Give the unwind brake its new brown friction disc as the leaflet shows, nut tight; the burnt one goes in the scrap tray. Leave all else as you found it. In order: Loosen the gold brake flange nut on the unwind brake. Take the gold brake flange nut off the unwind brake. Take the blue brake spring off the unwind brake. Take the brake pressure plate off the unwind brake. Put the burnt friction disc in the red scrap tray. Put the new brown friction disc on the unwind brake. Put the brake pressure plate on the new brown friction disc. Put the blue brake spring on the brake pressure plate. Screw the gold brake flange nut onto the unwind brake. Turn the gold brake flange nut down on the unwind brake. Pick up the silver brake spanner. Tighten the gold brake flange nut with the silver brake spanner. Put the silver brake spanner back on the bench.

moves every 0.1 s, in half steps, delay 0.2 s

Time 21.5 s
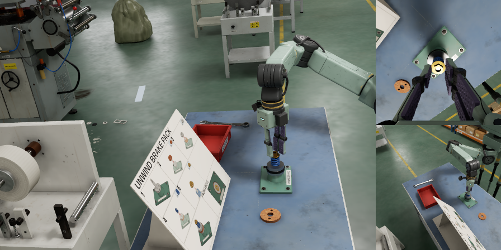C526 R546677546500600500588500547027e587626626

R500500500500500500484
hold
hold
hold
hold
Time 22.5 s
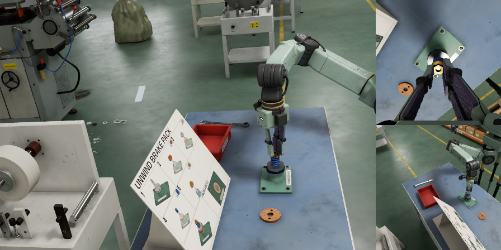C526 R546676546500600500589500546017e587626626

R502500501500416500500
R502500501500396500500e479546503
R502500501500386500500
R501500503500384500500e487530500
R503500504500382500500e497510501
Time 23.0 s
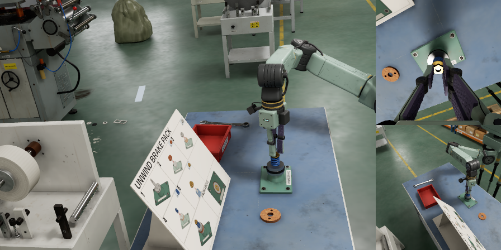C526 R546676546500600500545500589017e583634626

R503500504500382500500e502500501
R503500504500382500500e502498501
R501500503501384498500
R500500504502384501500e500500500
R500500504502384501500e502498501
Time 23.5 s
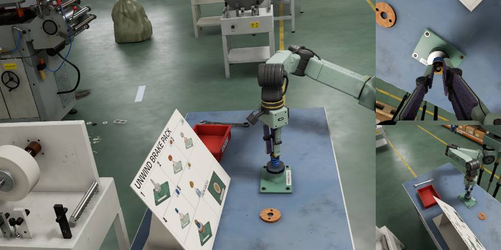C526 R546676546500600499444500583017e582636626

R500500504502384501500e504490500
R500500504503384499500e500500500
R500500504503386499500e503492499
R500500504502382501500
R498500504500382500500e502498501
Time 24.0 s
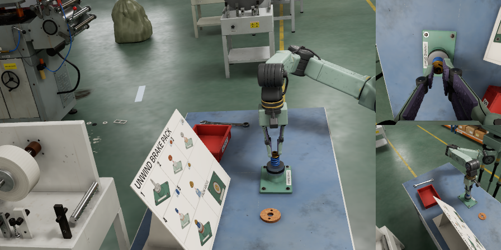C526 R546676546500600500400500494017e583636626

R498500504501384498500e498502499
R498500504502384501500e503490499
R498500504502380501500e500498500
R499500502502382501500e500500500
R499500502502384501500e499500497
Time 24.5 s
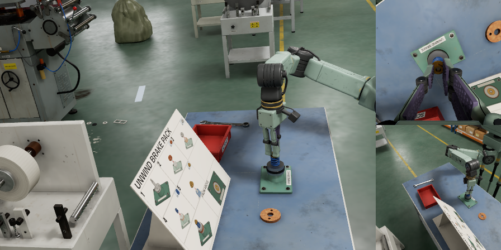C526 R546676546500600499456499410017e582636626

R499500502502386501500e501496498
R499500502500384500500e502496501
R499500502500390500500
R499500502502400501500
R499500502502426501500
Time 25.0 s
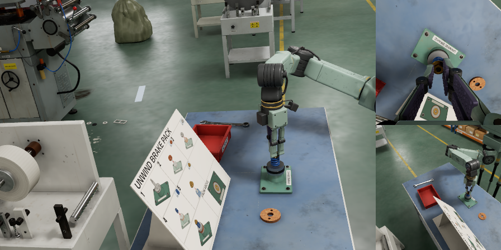C526 R546676546500600500562500421017e582637626

R499500502500464500500
hold
hold
R499500502500500500510
hold
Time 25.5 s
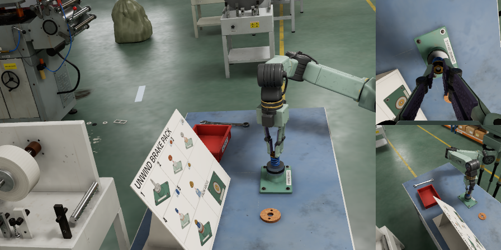C526 R546676546500600500585500447017e580640626

hold
hold
R501500498500508500500
R500500500500536500500
R500500500500568500500
